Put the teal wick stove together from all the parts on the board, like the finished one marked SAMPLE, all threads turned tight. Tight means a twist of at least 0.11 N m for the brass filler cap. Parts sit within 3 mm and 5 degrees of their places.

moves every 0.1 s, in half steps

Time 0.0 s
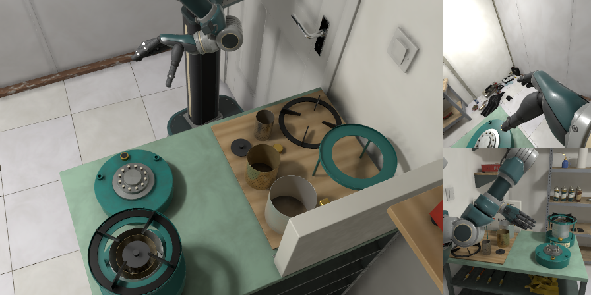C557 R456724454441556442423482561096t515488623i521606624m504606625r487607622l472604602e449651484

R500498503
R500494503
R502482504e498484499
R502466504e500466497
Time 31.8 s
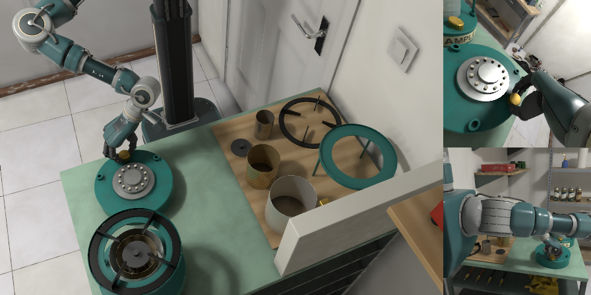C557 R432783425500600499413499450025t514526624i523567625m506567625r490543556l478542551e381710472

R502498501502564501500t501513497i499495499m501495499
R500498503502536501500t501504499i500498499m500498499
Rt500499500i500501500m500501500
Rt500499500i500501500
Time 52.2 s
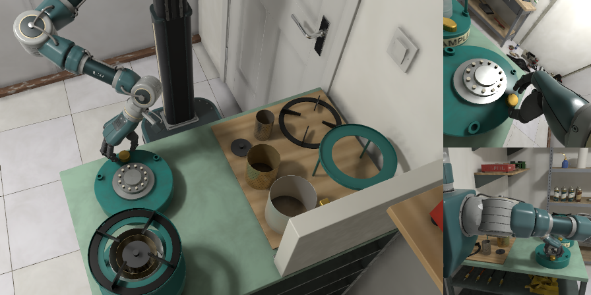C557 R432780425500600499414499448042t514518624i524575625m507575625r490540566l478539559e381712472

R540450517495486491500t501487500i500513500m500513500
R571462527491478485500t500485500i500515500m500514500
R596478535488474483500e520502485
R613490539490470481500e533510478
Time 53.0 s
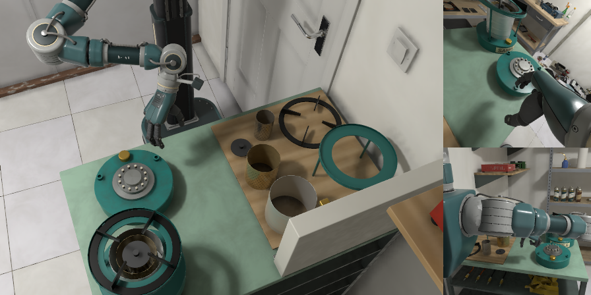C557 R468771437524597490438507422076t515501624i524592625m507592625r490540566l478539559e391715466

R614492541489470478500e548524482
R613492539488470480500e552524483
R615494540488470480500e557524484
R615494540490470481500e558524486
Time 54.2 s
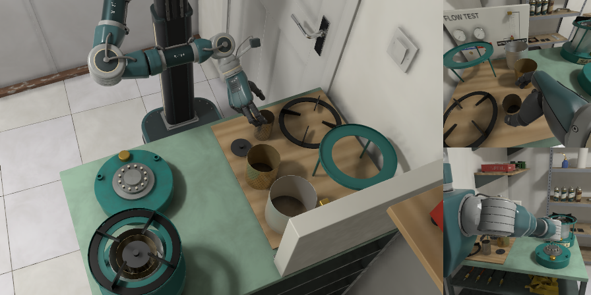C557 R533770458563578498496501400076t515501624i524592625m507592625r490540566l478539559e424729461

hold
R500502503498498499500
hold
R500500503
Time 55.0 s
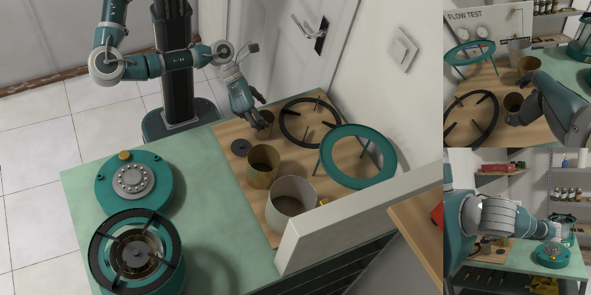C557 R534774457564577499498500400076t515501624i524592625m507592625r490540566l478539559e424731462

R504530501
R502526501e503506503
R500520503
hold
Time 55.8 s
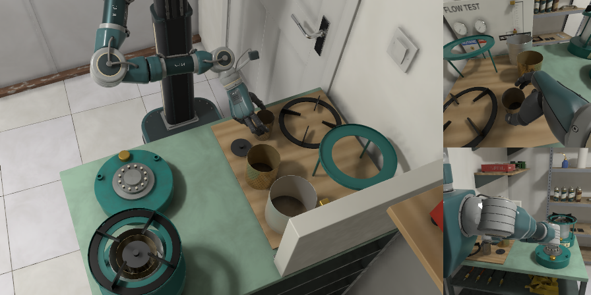C557 R534780457564577499498500400067t515506624i524588625m507589625r490540566l478539559e425733463

Rt500507500i500494500m500495500
Rt500506500i500494500m500495500
Rt500506500i500494500m500495500
Ri500495500m500495500
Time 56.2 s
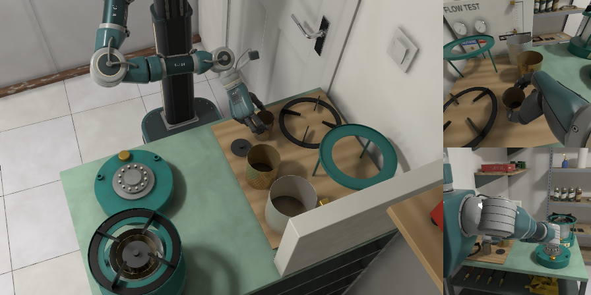C557 R534780457564577499498500400055t515512624i524582625m507583625r490540566l478539559e425733463

Rt500499500i500499500m500495500
Rm500495500
Rt500506500i499497500m500499500
Rt501516499i499493500m500497500r500500497l501501498
Rt501523497i499490499m499493498
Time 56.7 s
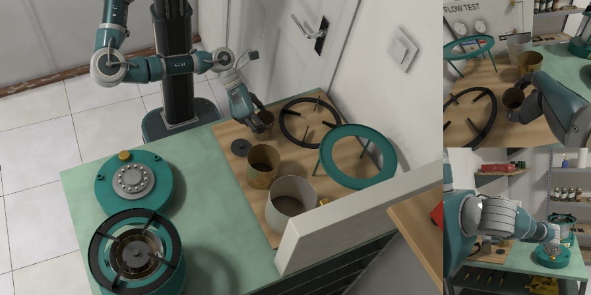C557 R534780457564577499498500400053t515512624i524581625m507581625r490540565l479539559e425733463

Rr500500497l501500497
Rt501521497i499488499m500490498r500500497l500500498
Rr500500497l500500498
Rr500500497l500500498
hold
Rr500501497l501501498
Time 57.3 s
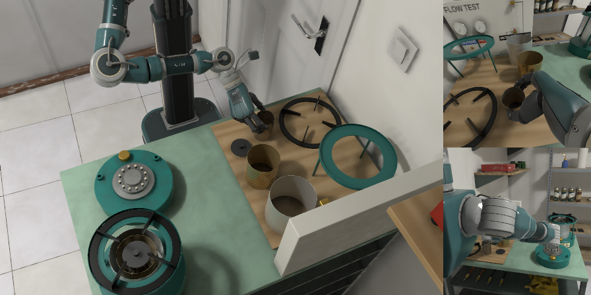C557 R534780457564577499498500400052t515513624i524580626m507580625r490540560l479540555e425733463

R503492503
R503468503r500501497l500501498
R500440503500502500500
R494414501500510500500e504464483
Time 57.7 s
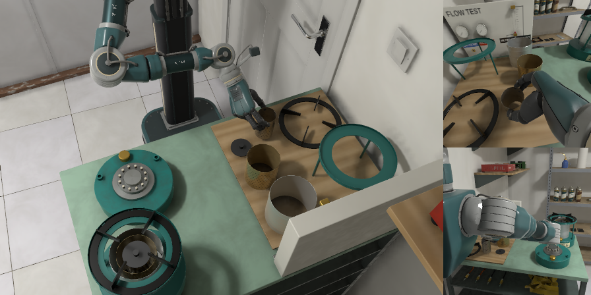C557 R534774457564577499498500400051t514514624i524581626m507579625r490541557l479541552e425731462

R482408493499518502500r499501499l500501499e505460481
R463408482499524502500e490462484
R439428471500528500500e466468491
R415452459500528500500e440472497
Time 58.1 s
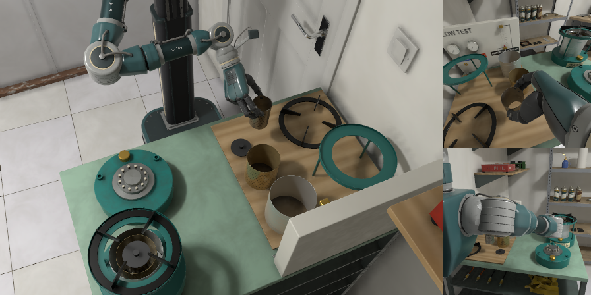C557 R527757453563577489483500402051t514514624i524581626m507579625r490542556l478542551e423724459

R403476451500526500500e420478507
R395490448500524500500e409482516
R397496449500524500500e410482522
R397500449499524502500e410478525
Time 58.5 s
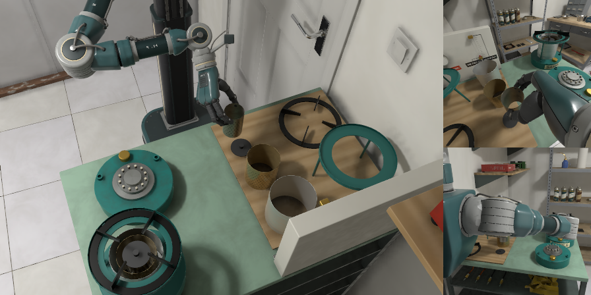C557 R506754441560577478466500406051t514514624i524581626m507579625r490542556l478542551e405720462

R398500448499524502500e415476528
R398498448499522502500e418474534
R398498448500522500500e420472538
R395498448500524500500e426472540
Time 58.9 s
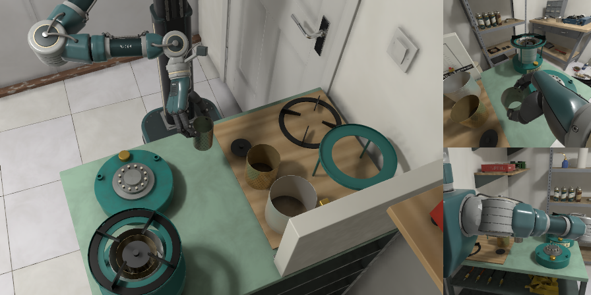C557 R485754430556577469451500413051t514514624i524581626m507579625r490542556l478542551e389715468

R395498448500524500500e430470541
R398498448499524502500e439474540
R398498448499524502500t503521496r500501499e444472540
R398500448500524500500e450472539
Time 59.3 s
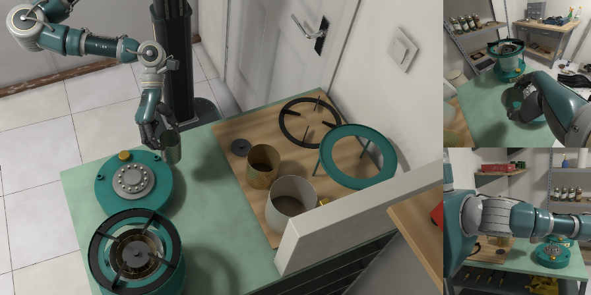C557 R463754418550577460437500422051t514514624i524581626m507579625r490542556l478542551e376709476

R398498448500522500500
R401498450499522502500
R416504460499520502500
R446518474500518500500
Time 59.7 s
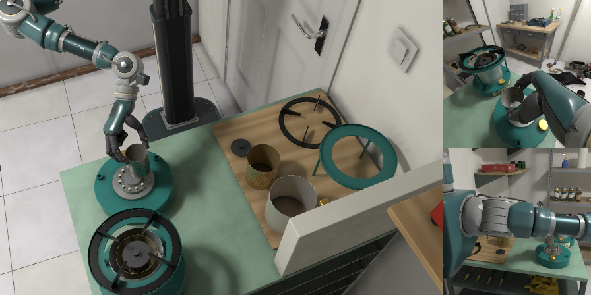C557 R443754407543577452426500433051t515514624i524581626m507579625r490543556l478542551e368705482

R475522487500512500500
R494516498
hold
hold
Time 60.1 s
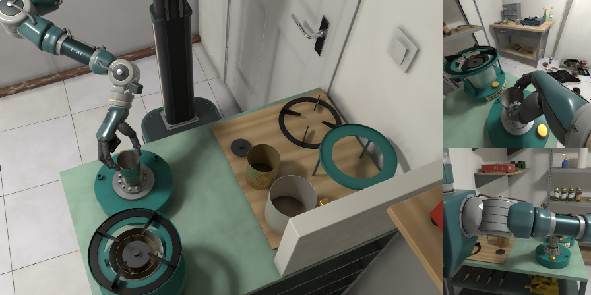C557 R440757405541577450423500437051t515514624i524581626m507579625r490543556l478542551e368706483

hold
R496508507498500499500
R495516512497500497500
R495522512497500497500
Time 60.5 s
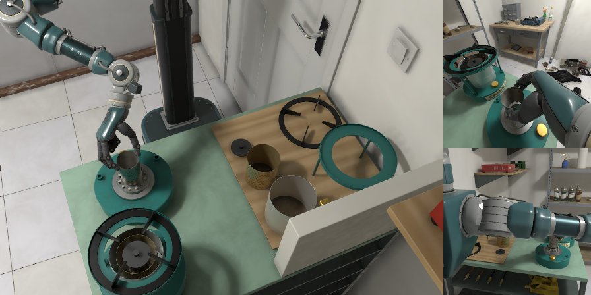C557 R439759406541576450423500437051t515514624i524581626m507579625r490543556l478542551e368706483

R499520507
R500518503
R502516501
hold
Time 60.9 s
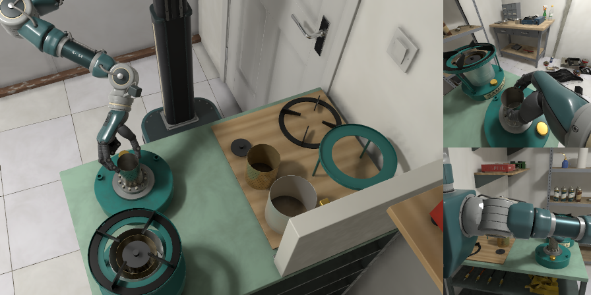C557 R439763406542575449423500437051t515514624i524581626m507579625r490543556l478542551e368707483

R502502504
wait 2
Rt500510499i499494499m500496499
Rt499500500i499500500m500499500
Rt500499500i500501500m500501500
Rt500499500i500502500m500502500
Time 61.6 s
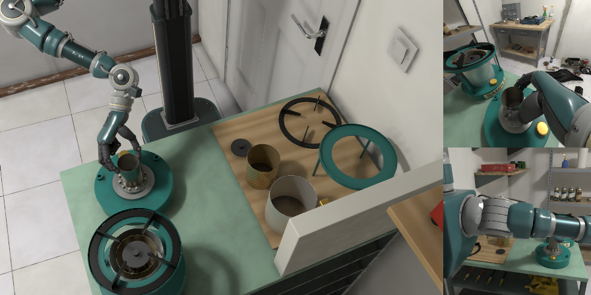C557 R439763406542575449423500437055t516512624i524582626m507581625r490543556l478542551e368707483

Rt500499500i500502500m500502500
Rt500498500i500503500m500503500
Rt500491500i500508500m500508500r500499504l501498502
Rt500490500i500509500m500510500r500499503l500499502
Rt499492500i500506500r500498506l501498505
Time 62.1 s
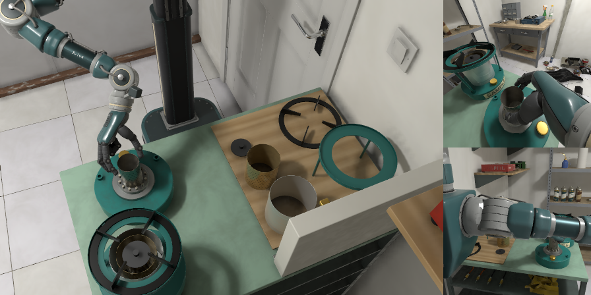C557 R439764406542575449423500437070t516504624i524591626m507589625r490542558l478541553e368707483

Rm499504500r500499504l500499504
hold
Rr500500502l500500502
R500490503r500500502
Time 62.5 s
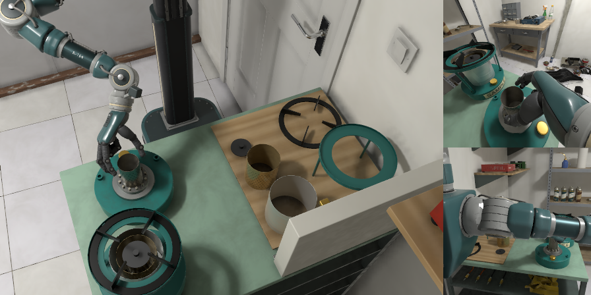C557 R439763406542575449423500437077t515501624i524593626m506593625r490541563l478539557e368707483

R500474503t500501500r500500502l501500502
R499462504r500500502
R498462506r500500502
R498472506l500500501
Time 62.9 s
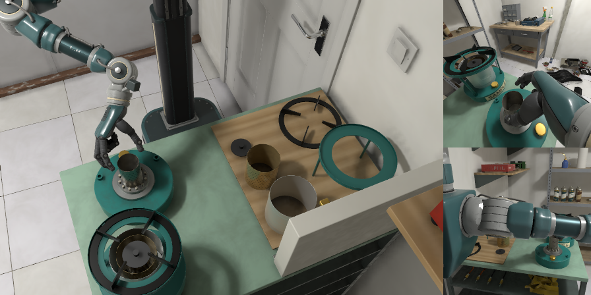C557 R438757407542575449423500437076t515501624i524593626m506593625r490541566l479539559e367705484

hold
hold
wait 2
R502498504
Rt500498500i499502500m500494499
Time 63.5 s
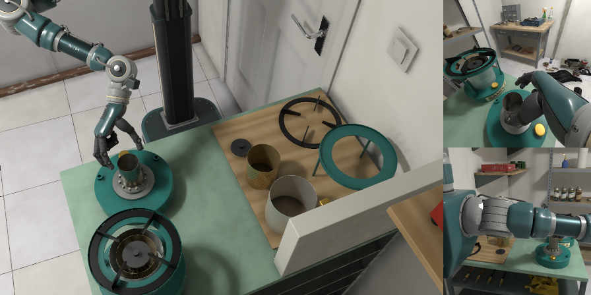C557 R438756407542575449423500437076t515501624i524593626m506592625r490541566l479539559e367705485

Rt500494500i496506500m499474491
Rt500490500i494510499m499460474
Rt500489499i493510498m500461460
Rm501478461
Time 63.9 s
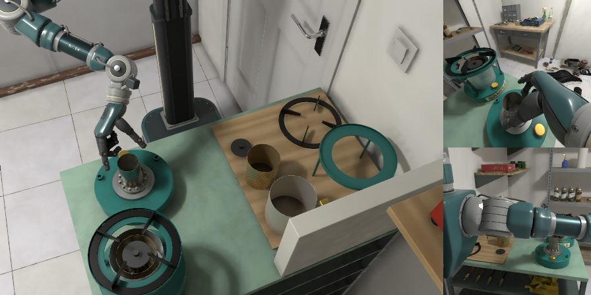C557 R438756407542575449423500437071t515490624i517604624m505547591r490541566l479539559e367705485

Rm501492477
hold
Rm500500497
hold
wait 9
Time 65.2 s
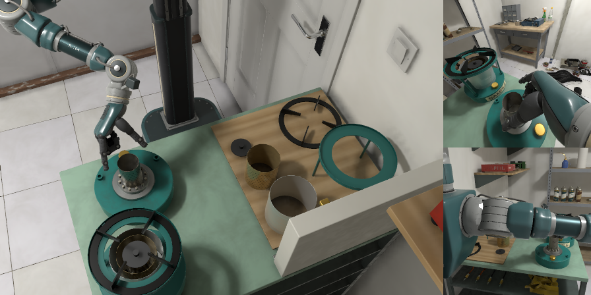C557 R438756407542575449423500437072t515488623i515605624m506544574r490541566l479539559e367705485

R506476505500494500500t500507501i499491501
R518460510500488500500t500513501i499486501
R548466521499482502500t500515501i500484501e502490494
R577494535499478502500t500512500i500486500e522506477
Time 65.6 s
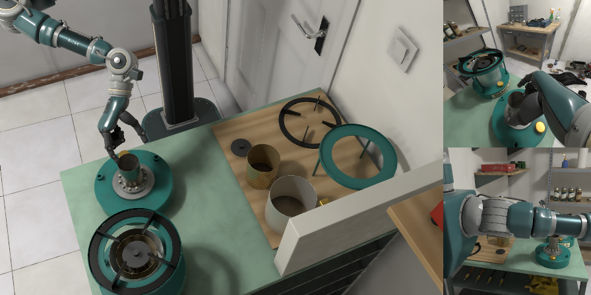C557 R444751410546576453429499430049t515502624i515589625m506544574r490541566l479539560e366703485

R598518544500476500500t500512500i500487500
R601532547500478500500t500513500i500487500
R601536547500480500500t500513500i500488500
R600536546500480500500t500510500i500495500
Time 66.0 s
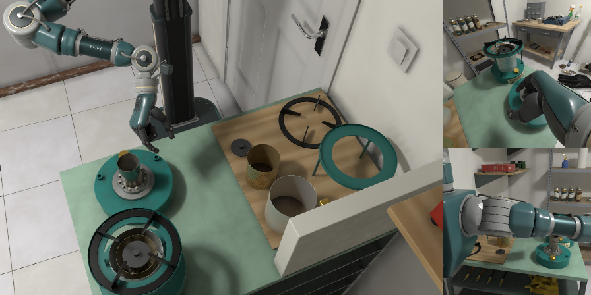C557 R465757419552576461440499420026t515517624i515573625m506544574r490541566l479539560e375710477

R601536547502478501500t500508500i500495500e556538463
R600536548502478501500t500501500i500495500e560534464
R601534547500478500500i500499500e563536467
R600536546500480500500t500501500i500498500e564540472
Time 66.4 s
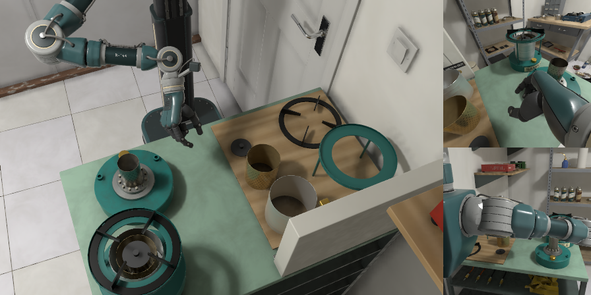C557 R485765428557576469453499412022t515520624i515571625m506544574r490541566l479539560e387718470

R600536546500480500500t501510498i501492498m500500498r500500499l500500499e569542476
R600536546500480500500t500502500i500499500m501500500r500499500l501500500e572540479
R600536546500478500500t499500500m500500501e571538483
R595542545500478500500t499497501i499504501r500500501l500500501e570534487
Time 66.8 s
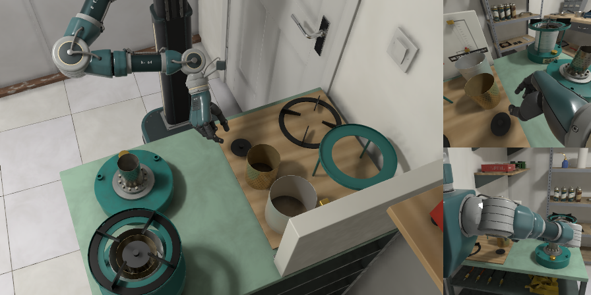C557 R506772437560577478467500406017t515524624i515569625m506543574r490540566l479539559e402726465

R580556538500478500500t500499500
R560568528500478500500
R533564517502484501500
R514550509500490500500
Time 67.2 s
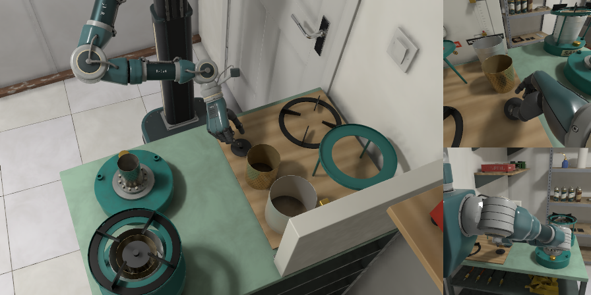C557 R516785442562577487479500402018t515523624i515570625m506543574r490540566l478539560e411733466

R502526504500494500500
hold
hold
R502498501
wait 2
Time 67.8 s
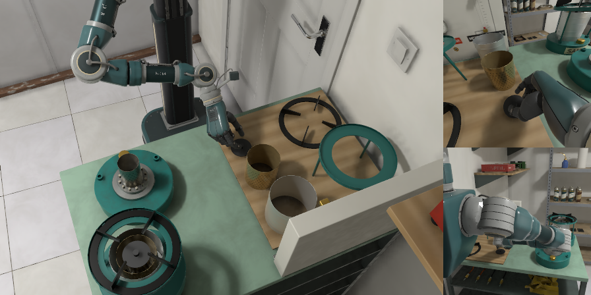C557 R516787442563577488481500402018t515523624i515570625m506543574r490540566l478539560e411734467

R503514503
R505530504e507510504
R505536504e509512505
R503530503498500499500e506510505
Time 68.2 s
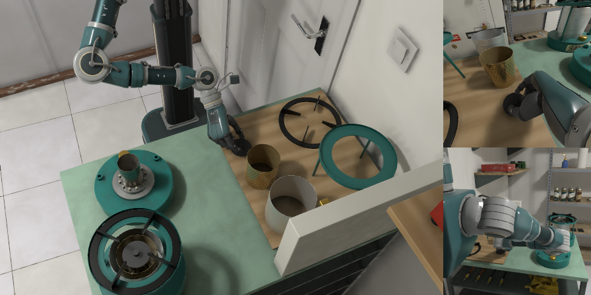C557 R517792442563577488481500402018t515523624i515570625m506543574r490540566l478539560e412736467

R500520503
hold
hold
Rt500502500i500497500
Rt500505500i500495500
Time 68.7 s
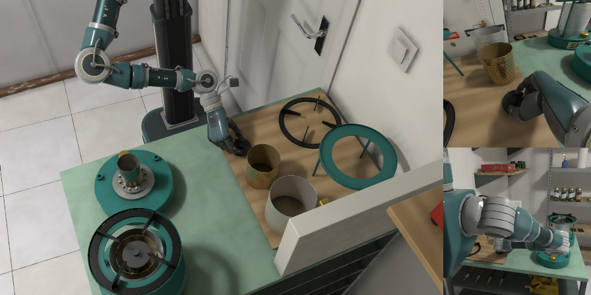C557 R517795442563577488481500402018t515524624i515569625m506543574r490540566l478539560e413737468

Ri500495500
Rt500504500i500495500
Rt500503500i500495500
Rt500503500i501495500
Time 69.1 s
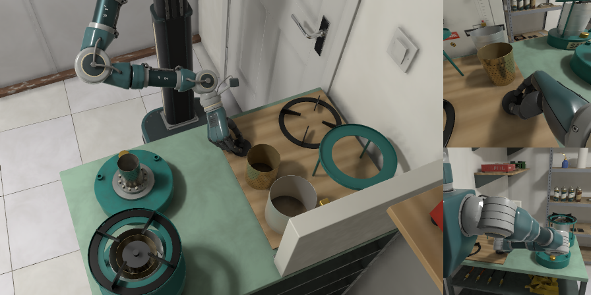C557 R517795442563577487481500402009t515529624i515563626m506543574r490540566l478539560e413737468

Rt500503500i501494500
Rt500504500i501495500
Ri500495500
Rt500499500i500498499
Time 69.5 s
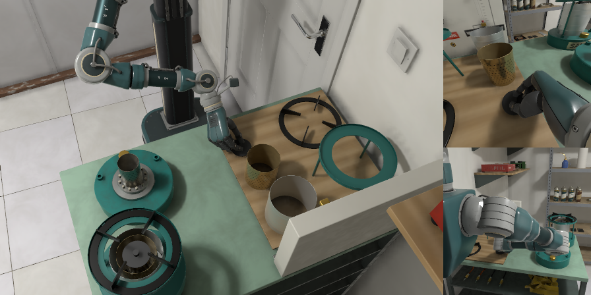C557 R517795442563577487481500402004t515532624i516558626m506543574r490540566l478539560e413737468

Rt500504499i501494498m500500499r500500499l501500499
Rt500509497i501491496m500500497r500500497l501500497
Rt501512496i502489496
Rm500500497r500500497l501500497
Rt501511497m500500497r500500497l500500498
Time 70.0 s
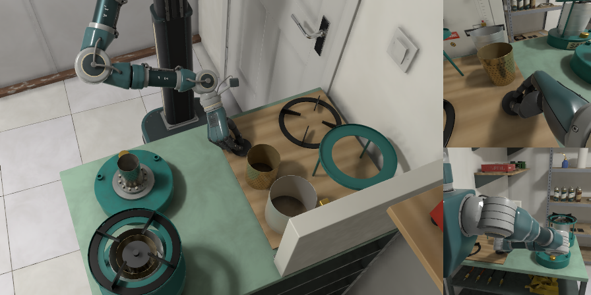C557 R517795442563577488481500402002t515533624i517557625m506544572r490540563l479539557e413737468

Rm500500497r500500497l500500498
Rm500500497r500500497l500500498
hold
R500484503m500500497r500501497l500501498
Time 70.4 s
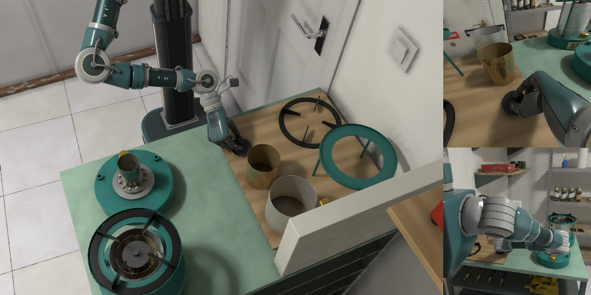C557 R517795442563577488481500402002t515533624i517557625m506544568r490540560l479540554e413737468

R500460503
R502432501m500500497r500501498l500501498
R502414504e492462481
R502404501t502511497m500501497r500501498l500501498e493454476
